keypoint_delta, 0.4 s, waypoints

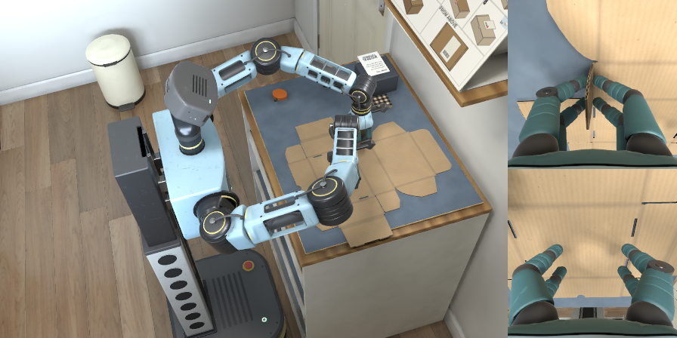R 147 1360 1023, 1 100 -1, 27 -1 -96, 79, tips 19 -48 131, 19 48 131, -19 47 132, -19 -48 131. L 210 1377 1183, -1 100 0, 26 0 -97, 4, tips 19 8 130, 19 -12 131, -19 -11 131, -19 8 131. Base. Camera 1422, -8 78 62, 100 10 0

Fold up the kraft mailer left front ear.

R500506500501501496499501505t500499500i500500500m500500500r500500500 L475434506525503416477499592t500550502i500453501m500452501r500550501 B500500500
